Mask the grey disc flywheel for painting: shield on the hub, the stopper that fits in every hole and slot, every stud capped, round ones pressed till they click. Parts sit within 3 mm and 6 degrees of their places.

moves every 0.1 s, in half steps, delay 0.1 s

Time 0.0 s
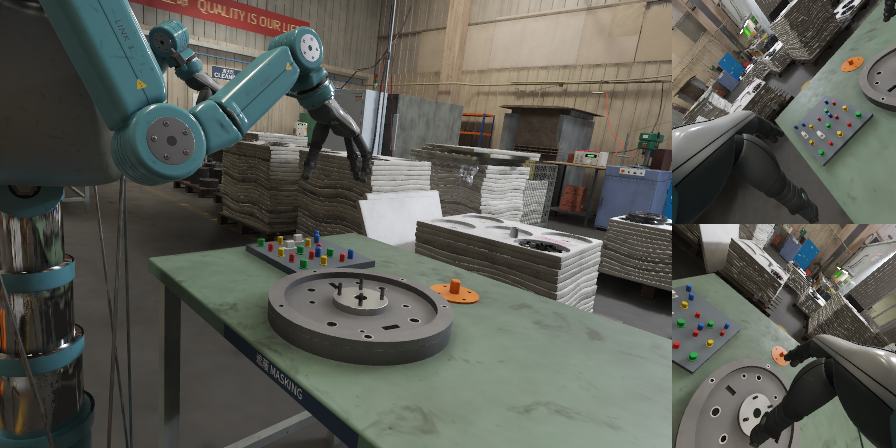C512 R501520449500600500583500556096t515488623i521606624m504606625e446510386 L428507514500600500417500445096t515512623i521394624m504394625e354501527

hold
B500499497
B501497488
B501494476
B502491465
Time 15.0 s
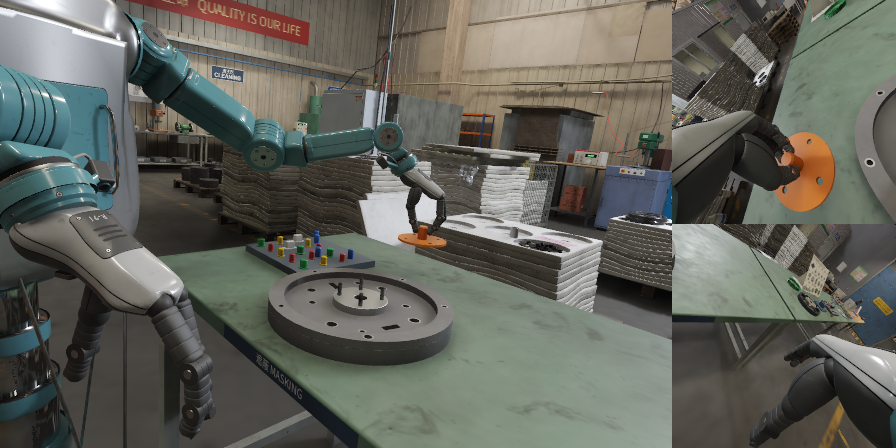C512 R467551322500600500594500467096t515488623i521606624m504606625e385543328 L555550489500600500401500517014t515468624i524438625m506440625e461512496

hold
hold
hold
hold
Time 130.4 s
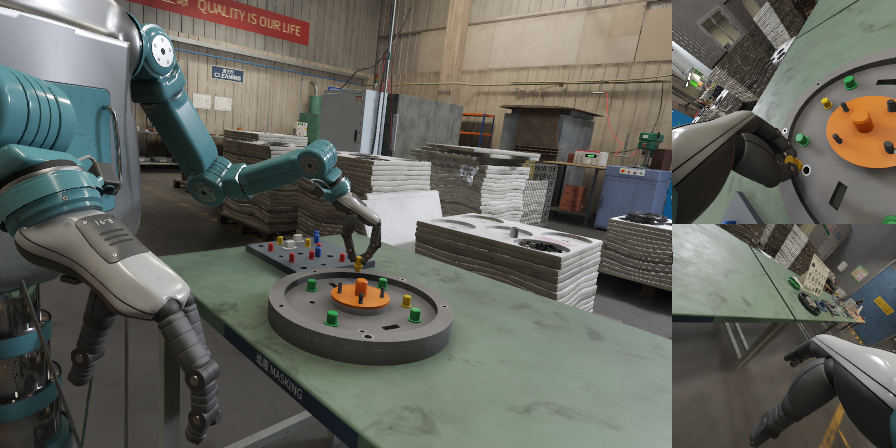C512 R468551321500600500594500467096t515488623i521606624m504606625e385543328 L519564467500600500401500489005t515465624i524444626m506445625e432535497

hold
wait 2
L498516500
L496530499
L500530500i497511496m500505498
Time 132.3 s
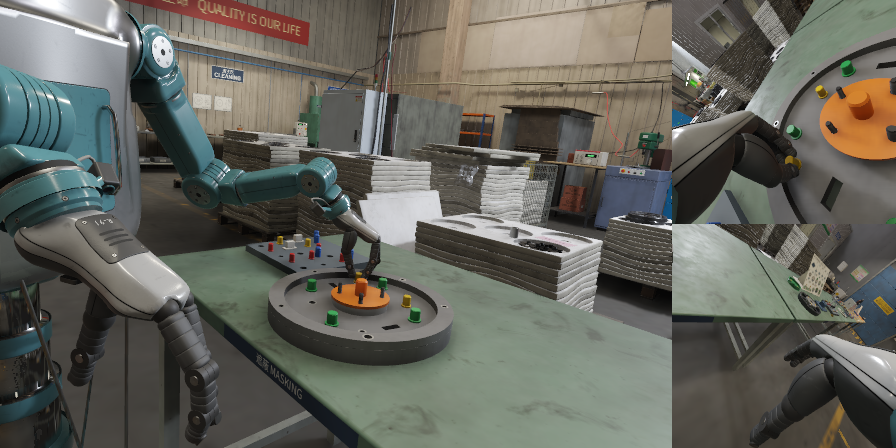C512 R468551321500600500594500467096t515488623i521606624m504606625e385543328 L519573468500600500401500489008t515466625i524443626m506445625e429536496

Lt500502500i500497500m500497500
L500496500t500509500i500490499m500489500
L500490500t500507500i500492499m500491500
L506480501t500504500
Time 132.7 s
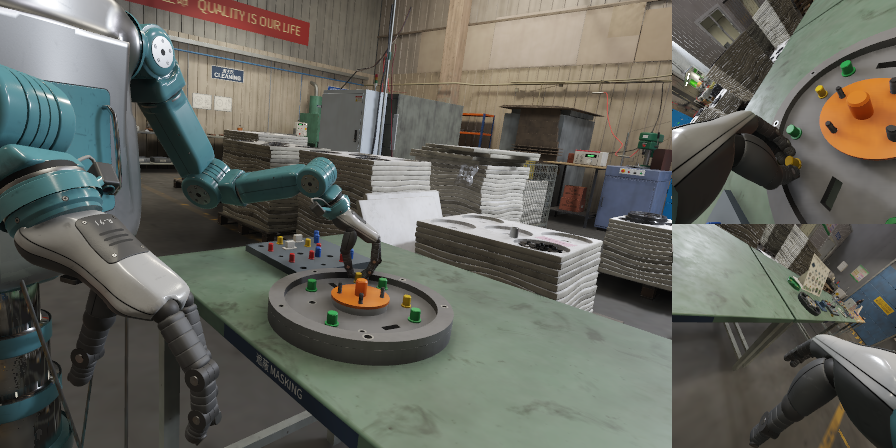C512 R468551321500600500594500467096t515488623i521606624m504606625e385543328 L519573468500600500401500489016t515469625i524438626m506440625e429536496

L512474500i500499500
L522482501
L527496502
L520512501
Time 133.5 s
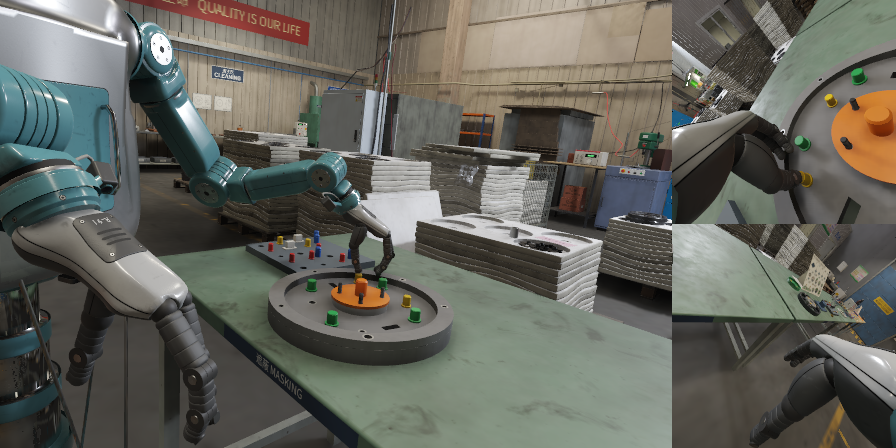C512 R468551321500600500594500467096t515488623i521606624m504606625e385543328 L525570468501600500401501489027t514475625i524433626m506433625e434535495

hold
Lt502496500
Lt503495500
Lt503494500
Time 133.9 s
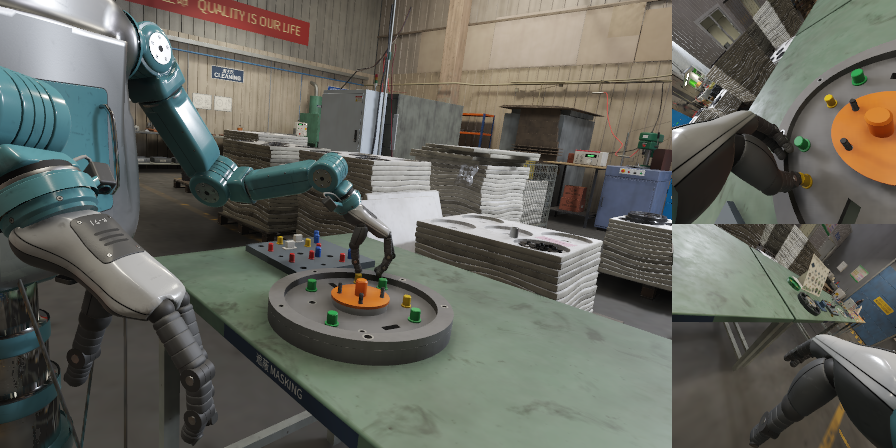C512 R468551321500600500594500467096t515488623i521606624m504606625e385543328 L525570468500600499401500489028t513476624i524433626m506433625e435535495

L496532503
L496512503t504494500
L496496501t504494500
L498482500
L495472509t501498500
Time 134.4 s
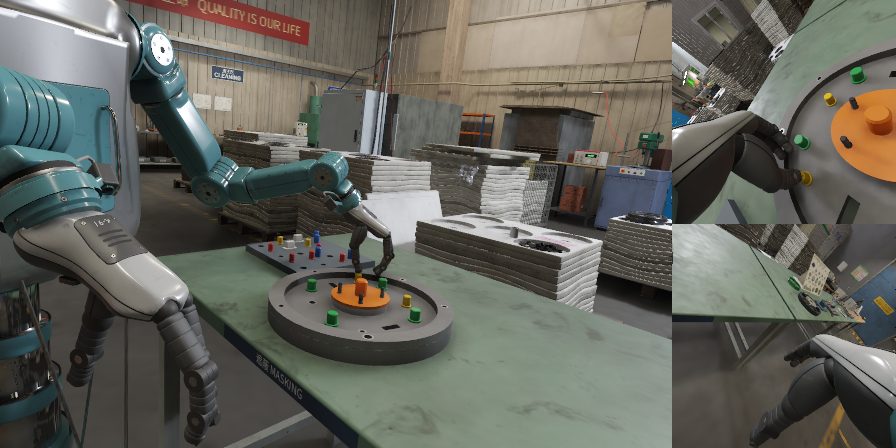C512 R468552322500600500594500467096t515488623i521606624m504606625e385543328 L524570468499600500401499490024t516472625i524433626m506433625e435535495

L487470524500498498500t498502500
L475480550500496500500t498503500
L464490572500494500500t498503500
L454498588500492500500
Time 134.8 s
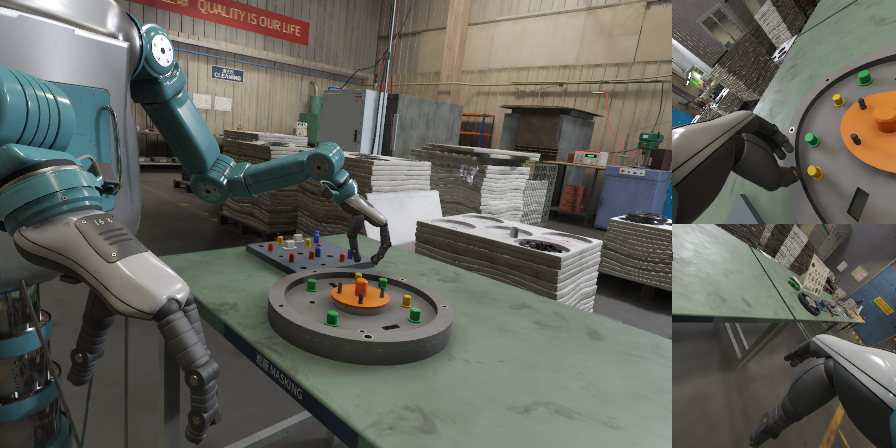C512 R468551321500600500594500467096t515488623i521606624m504606625e385543328 L522565473500600500401500488023t516471624i524433626m506433625e432534499

L451500592500490500500
L451500594500490500500
L451500594500490500500
L452500596500490500500
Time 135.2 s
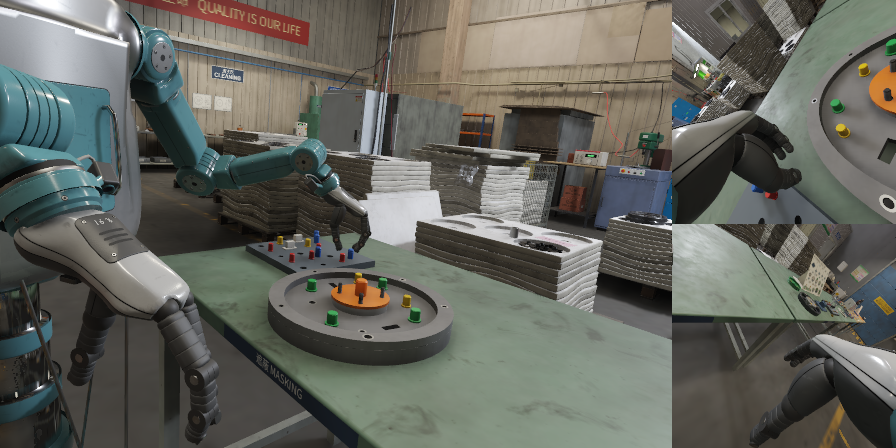C512 R468551321500600500594500467096t515488623i521606624m504606625e385543328 L512564492500600500402500482025t515473625i524433626m506433625e419531509

L452502596500492502500
L451502594502492502500
L451502594502490500500
L451502594500490500500
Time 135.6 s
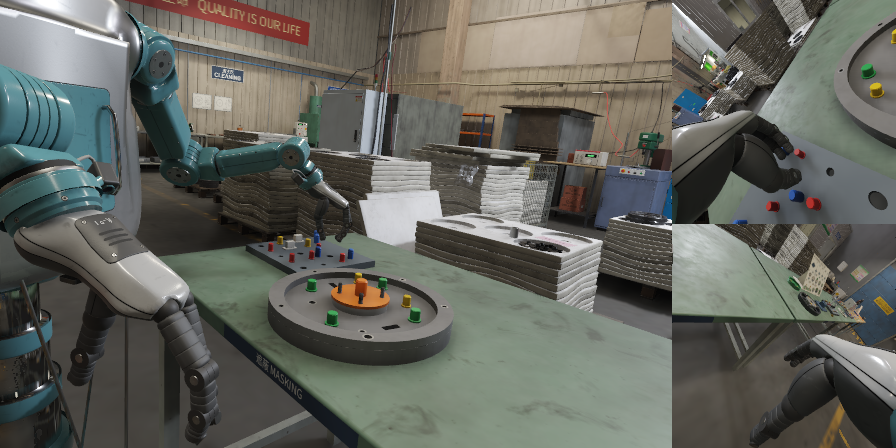C512 R468551321500600500594500467096t515488623i521606624m504606625e385543328 L502564512500600500403500476025t515473625i524433626m506433625e407527515

L452502596500490500500
L455506590500492502500
L458518581500494502500
L468528559
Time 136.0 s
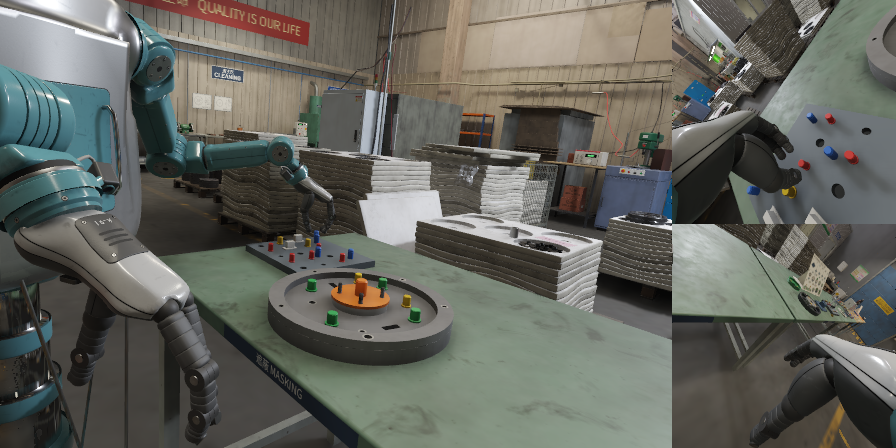C512 R468551321500600500594500467096t515488623i521606624m504606625e385543328 L492565531500600499405500469025t515473625i524433626m506433625e397523517

L483534533502498500500
L494528511
hold
L500504500
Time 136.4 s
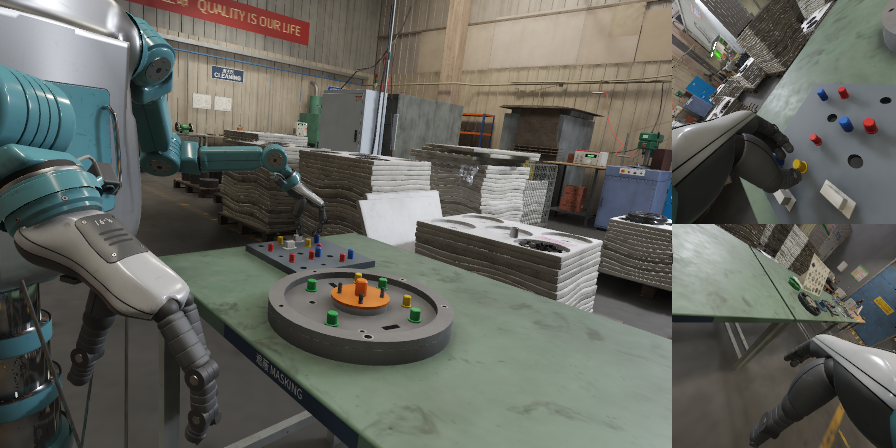C512 R468551321500600500594500467096t515488623i521606624m504606625e385543328 L487571539500600500405500468025t515473625i524433626m506433625e394523517

hold
hold
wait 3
L502508498
L502518498
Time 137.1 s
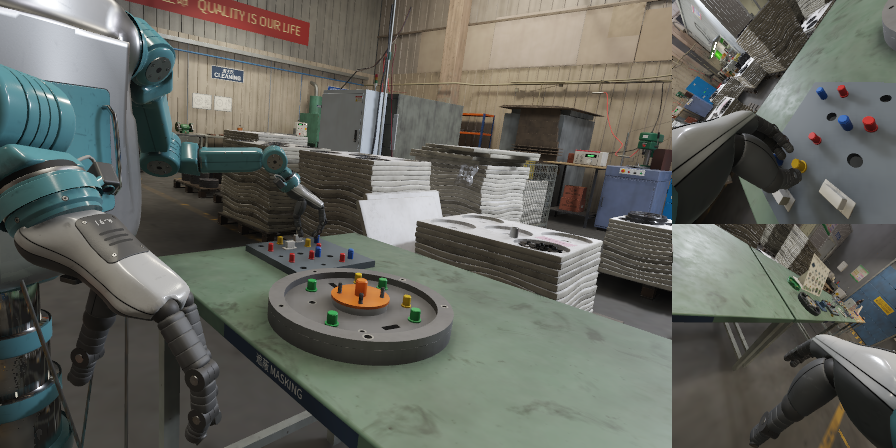C512 R468551321500600500594500467096t515488623i521606624m504606625e385543328 L487571539500600500405500468025t515473625i524433626m506433625e394523517

L502522500
L500520500
L500512500
hold
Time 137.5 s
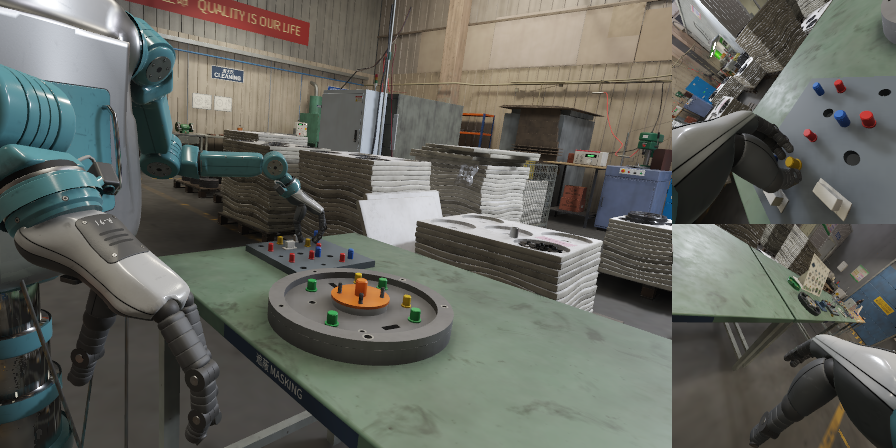C512 R468551321500600500594500467096t515488623i521606624m504606625e385543328 L488575539500600500405500468025t515473625i524433626m506433625e394525516

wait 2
Lt500494500i500506500m500505500
hold
Li500506500m500505500
Lt500495500i500506500m500505500
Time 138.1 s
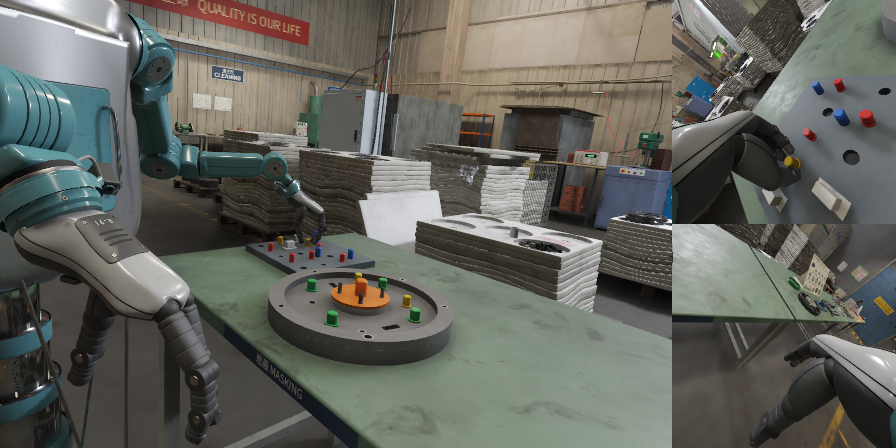C512 R468551321500600500594500467096t515488623i521606624m504606625e385543328 L488575539500600500405500468017t515469625i524437626m506436625e394525516

Lt500495500i500506500m500505500
Lt500495500i500506500m500505500
Lt500500499i500502500m500505500
Lt500497499i499503499m500501499
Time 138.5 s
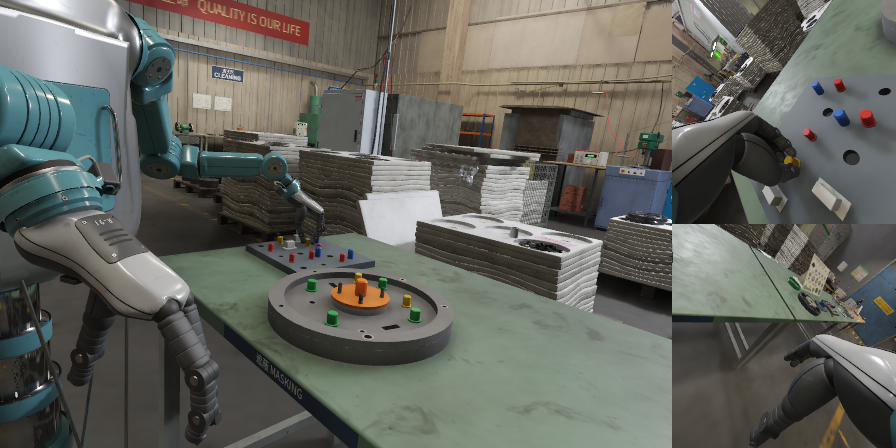C512 R468551321500600500594500467096t515488623i521606624m504606625e385543328 L488575539500600500405500468009t515466625i524442626m506442626e394525516

Lt501490497i499505498m500503498
Lt501484495i499508497m500504497
L500492500t502483495m500506497
L500478500i498508497
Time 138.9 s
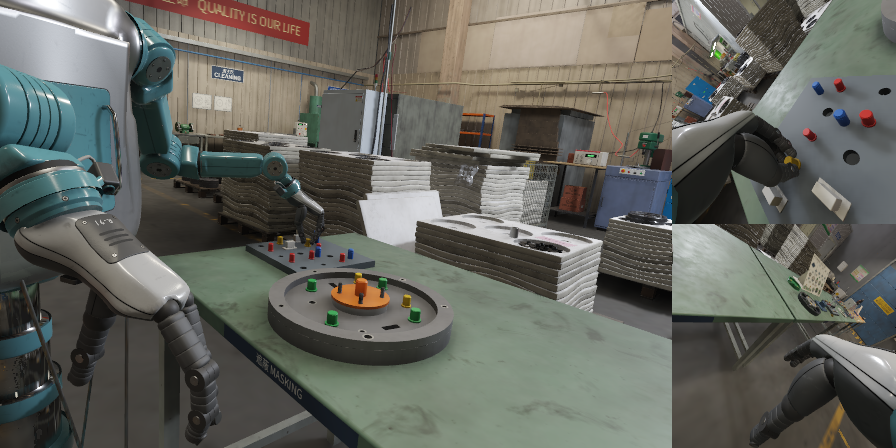C512 R468551321500600500594500467096t515488623i521606624m504606625e385543328 L488575539500600500405500468007t515465624i524444626m506443625e394525516

L501460496t502486495
L502448488500504500500t501489497i498507498m499506498
L507444465500510500500e498480516
L515446435500516500500
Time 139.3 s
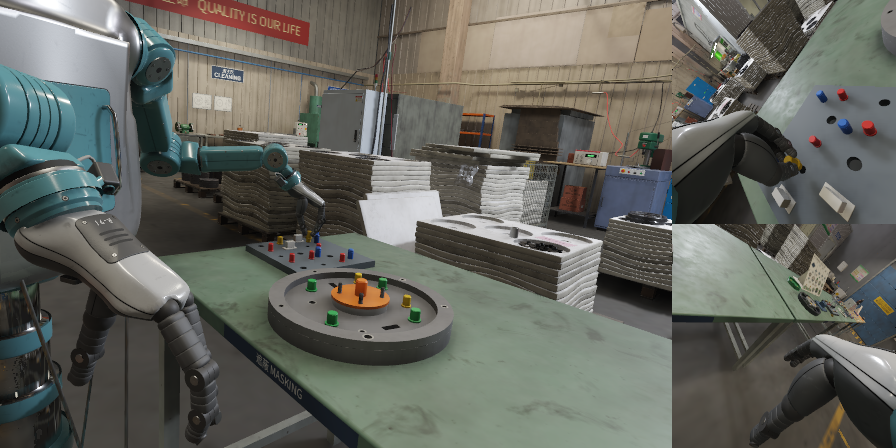C512 R468551321500600500594500467096t515488623i521606624m504606625e385543328 L488568538500600500405500469006t515464624i525444626m506442625e394523517

L521458408500522500500t502488496
L523474395498524500500
L524486391498526500500t502486495i498507497m500506497
L524494389500526500500t502485495i497508497
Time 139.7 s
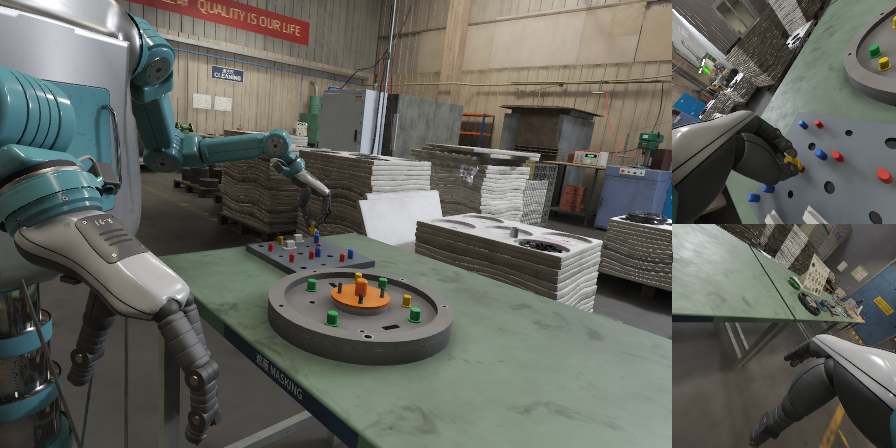C512 R468551321500600500594500467096t515488623i521606624m504606625e385543328 L492559521500600500402500482006t515464625i525444626m506443626e396521519

L524498387500526500500t502484494i497509496m500507496
L524498387498526500500
L524500389498526500500
L524500389500524500500
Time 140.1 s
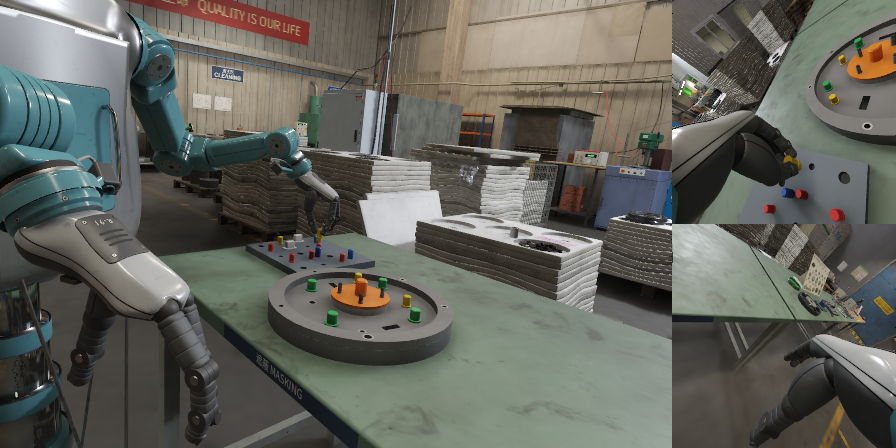C512 R468551321500600500594500467096t515488623i521606624m504606625e385543328 L496559498500600500400500501005t515464624i524444626m506443625e404523519

L524500389498524500500
L524498389498526500500
L522500390498526500500
L524500389500526498500
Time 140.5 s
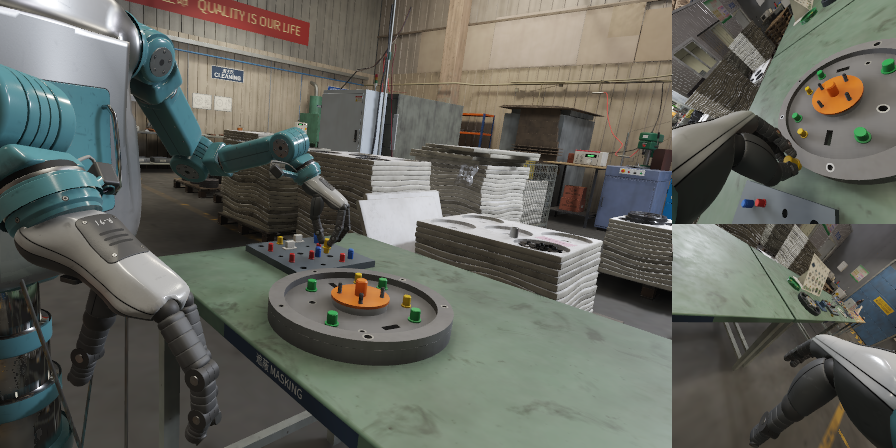C512 R468551321500600500594500467096t515488623i521606624m504606625e385543328 L501559475500600500402500518005t515464624i524444626m506443625e416525516

L524500387498526500500
L524500387498526500500
L522500388498526500500
L524500389500524498500
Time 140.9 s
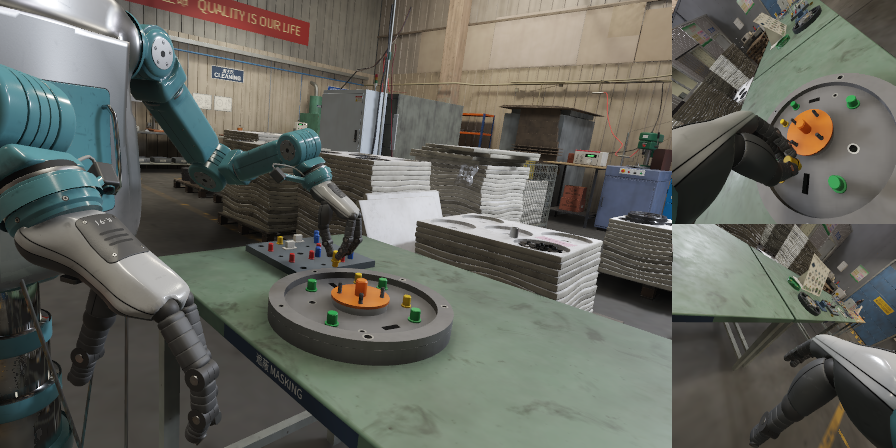C512 R468551321500600500594500467096t515488623i521606624m504606625e385543328 L506559452500600500407500536005t515464624i524444626m506443625e431529507

L524498389500524498500
L524498387498526500500
L524500387498526500500
L522500390498524500500
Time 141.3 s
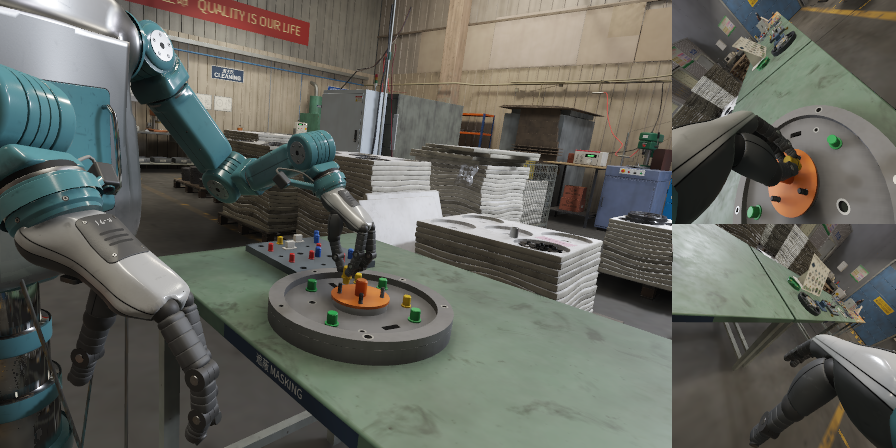C512 R468551321500600500594500467096t515488623i521606624m504606625e385543328 L511559429500600500415500552005t515464624i524444626m506443625e443532492

L520500394500518500500
L521500400
L520504420
L519510451498500498500
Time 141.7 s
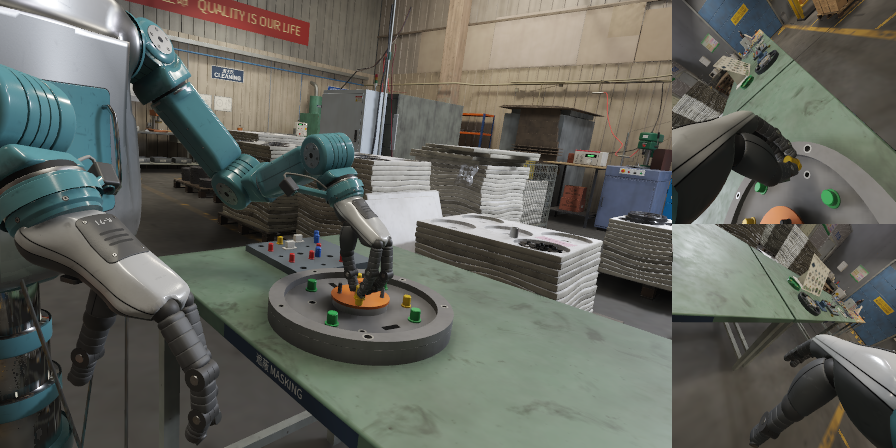C512 R468551321500600500594500467096t515488623i521606624m504606625e385543328 L516559407499600501422499563005t515464624i524444626m506443625e453531474

L513512478
hold
hold
L500500500
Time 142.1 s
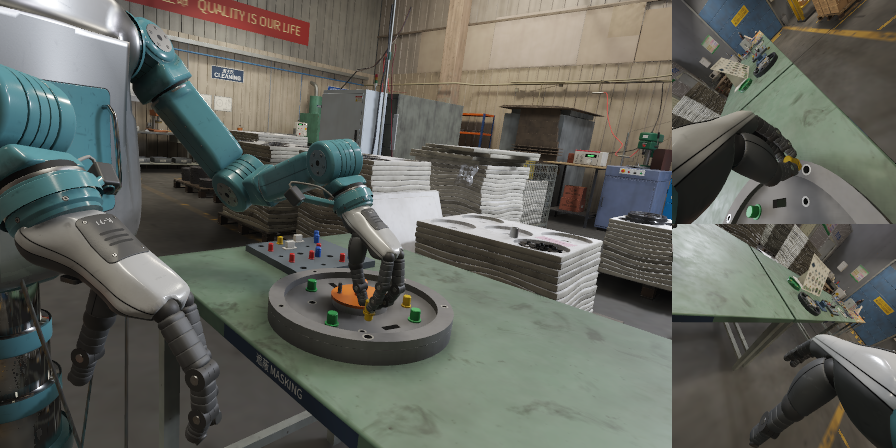C512 R468551322500600500594500467096t515488623i521606624m504606625e385543328 L519561400500600500422500563005t515464624i524444626m506443625e455531468

hold
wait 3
Le492508489
Le479520471
Le471526456
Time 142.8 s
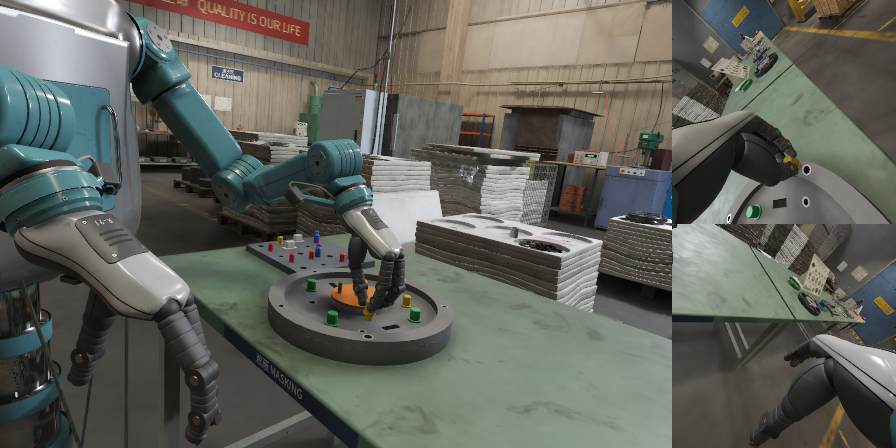C512 R468551322500600500594500467096t515488623i521606624m504606625e385543328 L519560400500600500422500563005t515464624i524444626m506443625e454531468

Le468524450
Le470518450
hold
Le492504485
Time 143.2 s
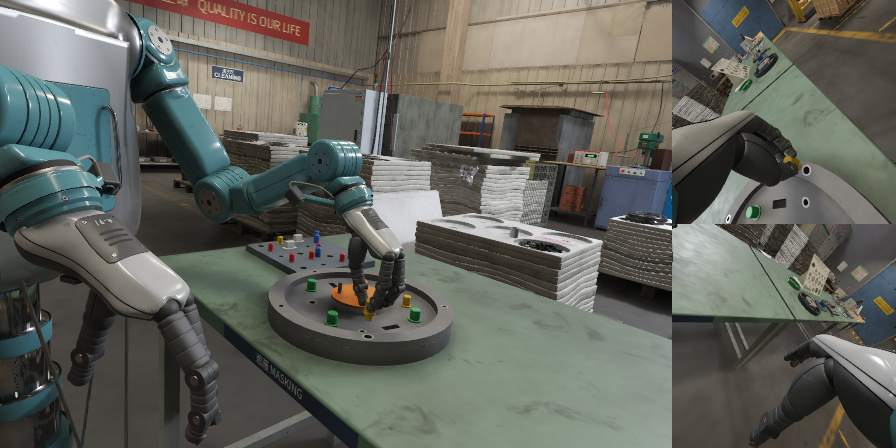C512 R468551321500600500594500467096t515488623i521606624m504606625e385543328 L519560400500600499422500563005t515464624i524444626m506443625e448536458

hold
hold
hold
hold
hold
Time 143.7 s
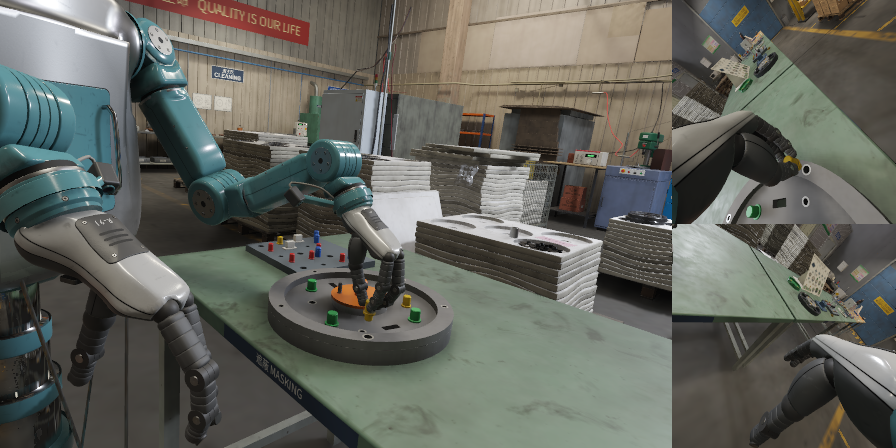C512 R468551321500600500594500467096t515488623i521606624m504606625e385543328 L519560400500600500422500563005t515464624i524444626m506443625e447537456

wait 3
L496516499e500502512
L494530499e499502522
L498532500e504500524
L504522499e508496515
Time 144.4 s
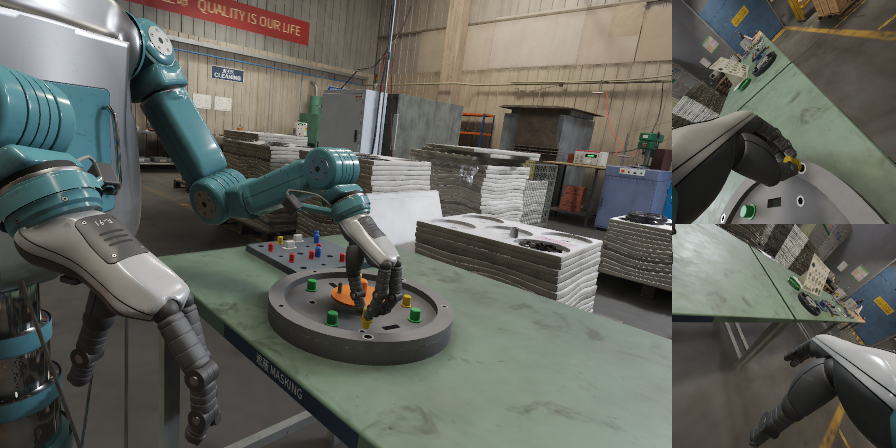C512 R468551321500600500594500467096t515488623i521606624m504606625e385543328 L518564399500600500422500563005t515464624i524444626m506443625e447537458

L508516499e510494511
L508512499e509494509
L506512501
L500512502
